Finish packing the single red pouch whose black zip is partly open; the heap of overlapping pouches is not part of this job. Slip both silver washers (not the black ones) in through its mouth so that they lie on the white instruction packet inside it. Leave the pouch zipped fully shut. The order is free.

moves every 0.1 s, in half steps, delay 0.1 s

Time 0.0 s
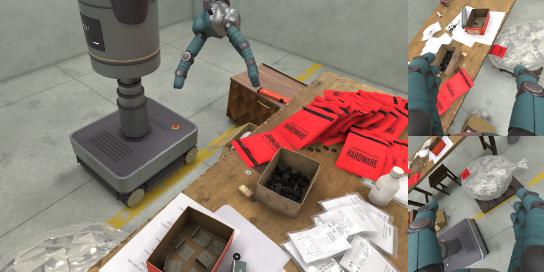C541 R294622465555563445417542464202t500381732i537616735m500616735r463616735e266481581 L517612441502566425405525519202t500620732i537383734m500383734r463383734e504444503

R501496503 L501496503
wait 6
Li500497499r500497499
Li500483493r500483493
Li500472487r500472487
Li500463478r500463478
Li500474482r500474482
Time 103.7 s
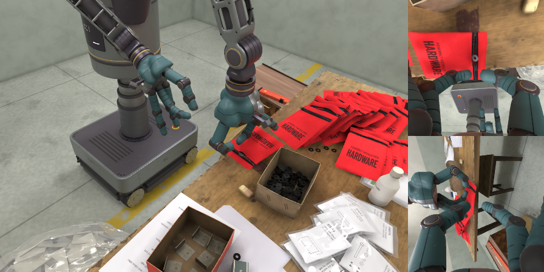C541 R497653457570547446463588528029t500470732i537664707m500528735r463664706e365527498 L537669427506600505424508436019t500525708i537336707m500478710r463336707e489484456

L499496502500500500500
hold
hold
hold
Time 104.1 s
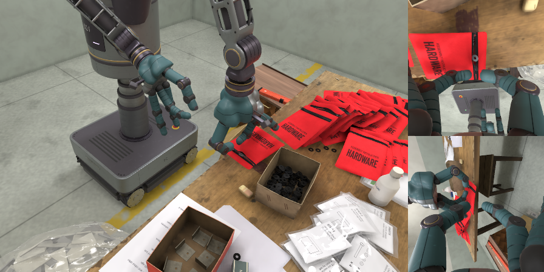C541 R497653457570547446463588528029t500470732i537664707m500528735r463664706e365526498 L537669427507600506423509436019t500525708i537336707m500478710r463336707e488484455

hold
L500506504499496502500
L502516505498494504500
L503516504
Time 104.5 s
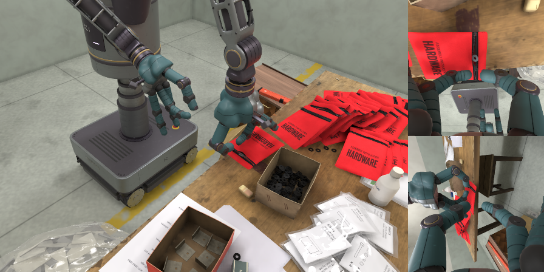C541 R497653457570547446463588528029t500470732i537664707m500528735r463664706e365526498 L537670428506600506425508435019t500525708i537336707m500478710r463336707e489484455

L503510504497498501500
L499506502
L498504504
L499500502
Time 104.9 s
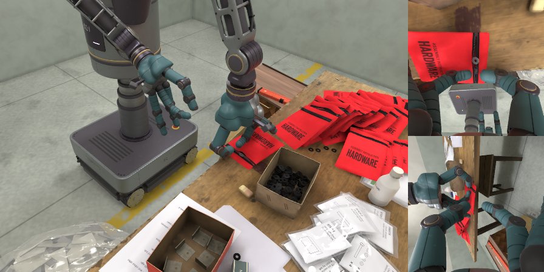C541 R497653457570547446463588528029t500470732i537664707m500528735r463664706e365526498 L537673428505600505426507433019t500525708i537336707m500478710r463336707e491487455

hold
hold
hold
Lt500494500m500505500
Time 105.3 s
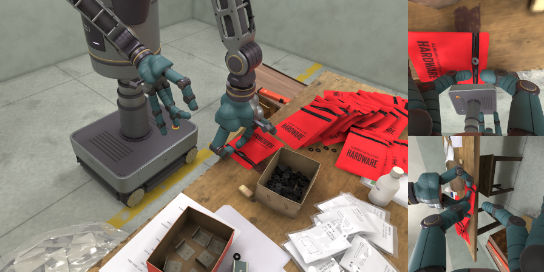C541 R497653457570547446463588528029t500470732i537664707m500528735r463664706e365526498 L537674428505600505426507433019t500525708i537336707m500478710r463336707e491487455

hold
Lm500505500
Lt500496500m500505500
Lt500497500m500505500
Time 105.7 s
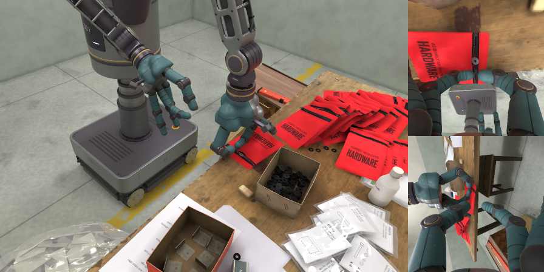C541 R497653457570547446463588528029t500470732i537664707m500528735r463664706e365526498 L537674428505600505426507433008t500519708i537336707m500483710r463336707e492487455

Lt500497500m500505500
Lt500496500m500505500
Lt500496500m500505500
Lt500500499m500501499
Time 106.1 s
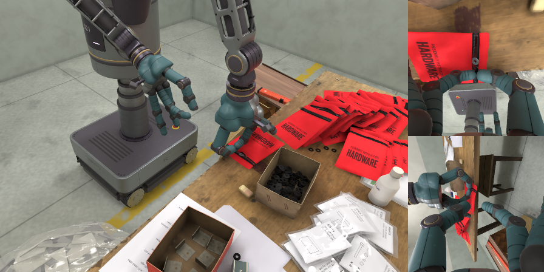C541 R497653457570547446463588528029t500470732i537664707m500528735r463664706e365526498 L537674428505600505426507433000t500516709i537336707m500487711r463336707e492487455

Lt500497498i500504503m500505497r500502502
Lt500496497i500510508m500507496r500509507
Li500510508r500510509
Li500510508r500510508
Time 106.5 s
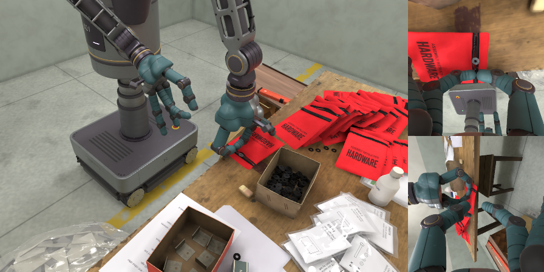C541 R497653457570547446463588528029t500470732i537664707m500528735r463664706e365526498 L537674428505600505426507433000t500516709i537343712m500488711r463342712e492487455

Li500510507r500510508
Li500511507r500510507
Li500511507r500511507
Li500511507r500508505
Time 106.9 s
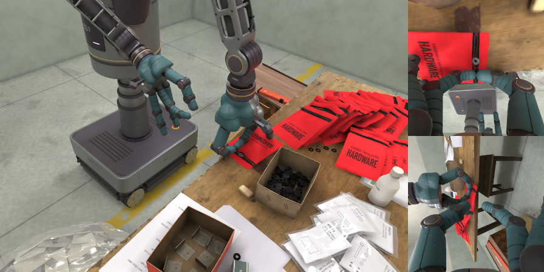C541 R497653457570547446463588528029t500470731i537664707m500528735r463664706e365526498 L537674428505600505426507433000t500516709i537355721m500488711r463354722e492487455

Li500511506r500509505
Li500511506r500509505
L499492502i500511506r500508504
L499486502498502504500i500511506r500507504
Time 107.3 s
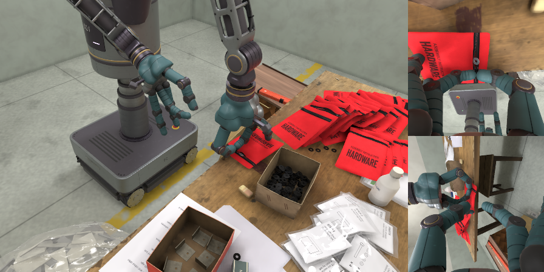C541 R497653457570547446463588528029t500470732i537664707m500528735r463664706e365526498 L538673428506600505426507433000t500516709i537363725m500488711r463365728e491487455

L498480504497502505500i500511505r500506503
L500480504497500505500i500509504r500505502
L502478505495500504500
L503478504r500503501
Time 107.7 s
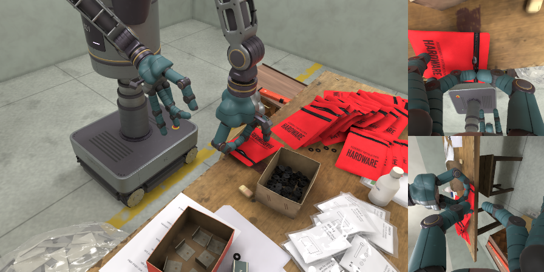C541 R497653457570547446463588528029t500470731i537664707m500528735r463664706e365527498 L538670428504600503425505434000t500516709i537374731m500488711r463372731e492484457

L503478504498500504500
L503480504
L503486504499500502500
hold
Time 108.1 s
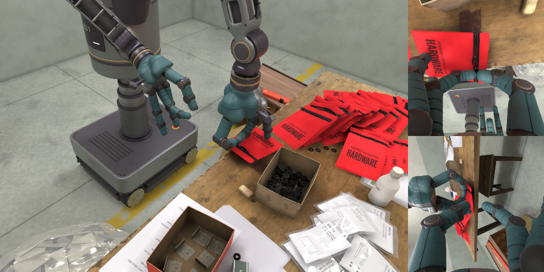C541 R497653457570547446463588528029t500470732i537664707m500528735r463664706e365527498 L538666428502600502425503434000t500516709i537375732m500488711r463374732e494481460

hold
L499496502
hold
hold
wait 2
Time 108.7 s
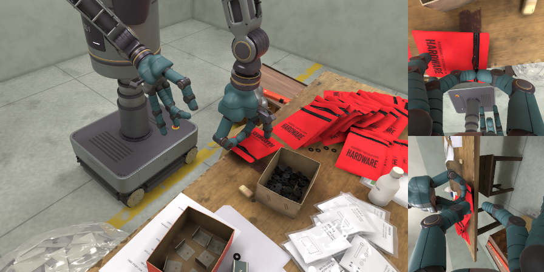C541 R497653457570547446463588528029t500470732i537664707m500528735r463664706e365527498 L538666428502600502425502434000t500516709i537375732m500488711r463374732e495480460

hold
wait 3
L502490505496500503500
L503482506494500506500
L505478507494500508500
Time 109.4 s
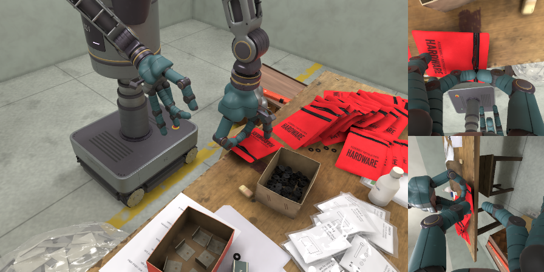C541 R497653457570547446463588528029t500470732i537664707m500528735r463664706e365527498 L538666428501600501425502434000t500516709i537376732m500488711r463374732e496480461

L505478507494498508500
L505480507494498508500e536494526
L505482507494500506500e532496524
Le522502514
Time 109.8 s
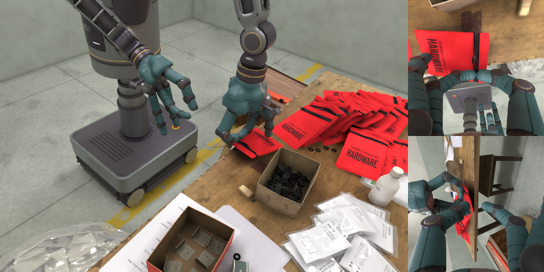C541 R497653457570547446463588528029t500470731i537664707m500528735r463664706e365527498 L539662429496600497426495433000t500516709i537376732m500488711r463374732e502476467

hold
L499496502499500502500
L499494502
hold
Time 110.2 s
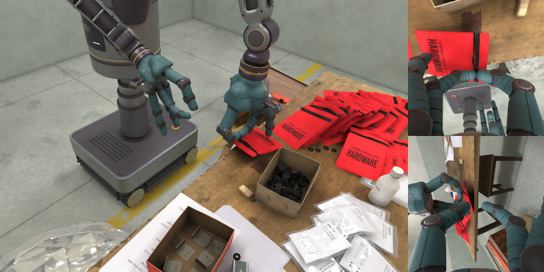C541 R497653457570547446463588528029t500470732i537664707m500528735r463664706e365527498 L539661429494600496425493434000t500516709i537376732m500488711r463374732e505475470

L501496503
L501494503499500502500
L502490505495500504500
L505486507493500505500
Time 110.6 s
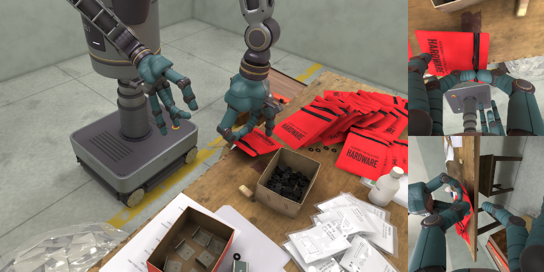C541 R497653457570547446463588528029t500470732i537664707m500528735r463664706e365527498 L539661429494600495425492434000t500516709i537376732m500488711r463374732e505475470

L505484507494500508500
L504486505494500506500
L503492504
hold
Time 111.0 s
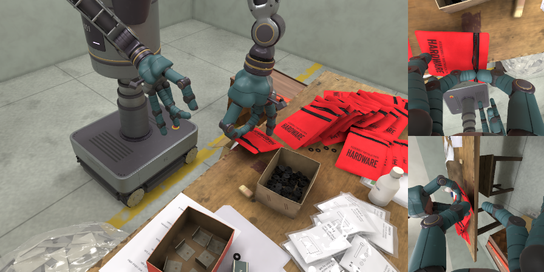C541 R497653457570547446463588528029t500470732i537664707m500528735r463664706e365527498 L540658430490599491426486434000t500516709i537376732m500488711r463374732e510474475

hold
hold
hold
hold
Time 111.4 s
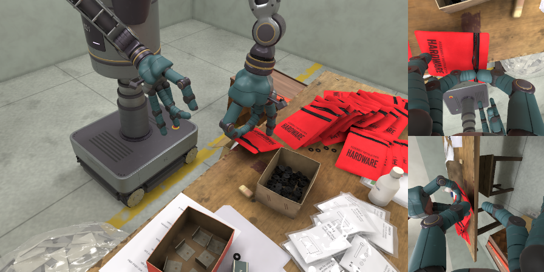C541 R497653457570547446463588528029t500470732i537664707m500528735r463664706e365527498 L540658430489599491426486434000t500516709i537376732m500488711r463374732e511474476

hold
L501496503
L500494504
L502492505499500502500
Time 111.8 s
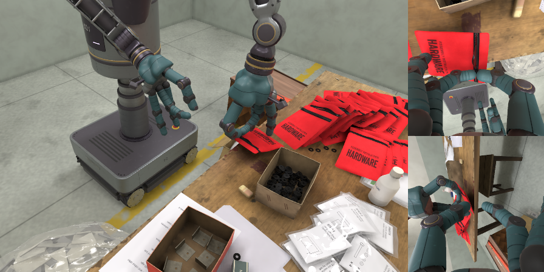C541 R497653457570547446463588528029t500470731i537664707m500528735r463664706e365527498 L540658430489599491426486434000t500516709i537376732m500488711r463374732e511474476

L503488506496500503500
L504486505495500504500
L504488505495498504500
L503492504
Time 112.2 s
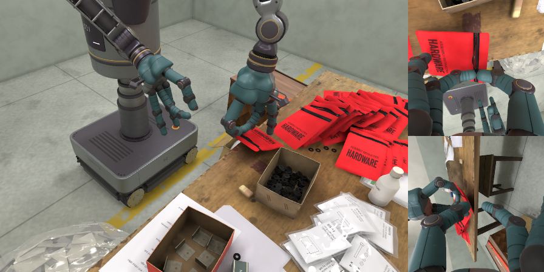C541 R497653457570547446463588528029t500470732i537664707m500528735r463664706e365527498 L541657431487599489426483435000t500516709i537376732m500488711r463374732e512473478

L500494504499500502500
hold
hold
hold
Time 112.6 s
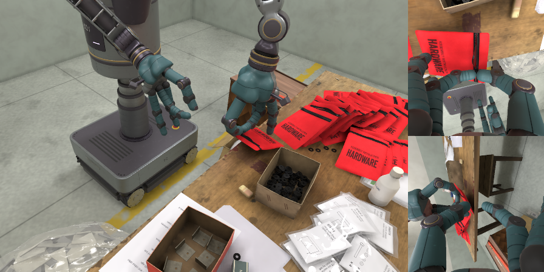C541 R497653457570547446463588528029t500470732i537664707m500528735r463664706e365527498 L541656431486598488427482435000t500516709i537376732m500488711r463374732e514473479

L501496503
L503492504499500502500
L503490506496500503500
L503488506496500503500
L503488506496500503500
